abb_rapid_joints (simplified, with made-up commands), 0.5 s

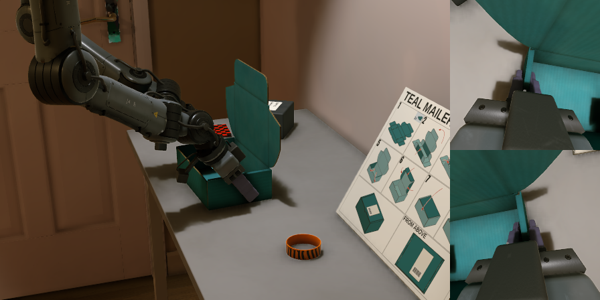R joints -5 13 -39 76 18 -34 26, 418 -135 25, 58 2 -81, 4 -100 0, 20. L joints -4 6 -44 73 31 -36 22, 413 88 32, 59 4 -81, 5 -100 -2, 14. Torso joints 729. Base. Camera -63 -1580 706, 27 90 -36, 95 -30 -4
T_ROB_R: MoveAbsJ [-5.2,13.4,-39.3,76.4,18.2,-34.4,25.8], v10, fine, tool0;
T_ROB_R: g_MoveTo 20.1;
T_ROB_L: MoveAbsJ [-3.9,6.0,-43.8,72.8,30.7,-36.0,21.9], v10, fine, tool0;
T_ROB_L: g_MoveTo 14.0;
Set_torso [728.9];
Set_base [0.0,0.0,0.0];

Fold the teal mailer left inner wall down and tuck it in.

T_ROB_R: MoveAbsJ [-5.2,13.5,-39.4,75.3,18.5,-32.5,26.1], v10, fine, tool0;
T_ROB_L: MoveAbsJ [-2.7,4.4,-46.2,67.9,35.1,-35.1,19.8], v40, fine, tool0;
T_ROB_L: g_MoveTo 11.6;
Set_torso [727.8];
Set_base [0.0,-0.1,0.0];
